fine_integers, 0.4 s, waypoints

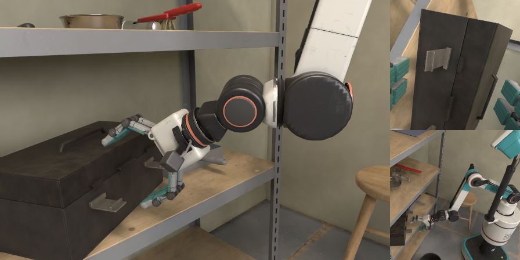R 214 774 692, 27 80 -53, 18 50 85, 120. Camera -314 624 908, 97 5 -26, 4 -100 -3
21402,77443,69221,4357,25904,14313,11985

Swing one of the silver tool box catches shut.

20975,77934,68961,3856,26028,14360,11987
